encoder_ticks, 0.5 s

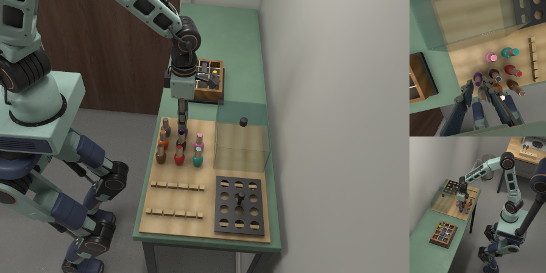R joints 26 20 35 119 -16 45 18, 435 28 84, 0 0 -100, 0 -100 0, 27. Torso joints 334. Camera 482 -634 779, 2 65 -76, 100 5 7
2346,2275,2442,3406,1869,2557,2252,27,334

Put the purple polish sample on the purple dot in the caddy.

2345,2277,2440,3408,1867,2554,2254,0,334
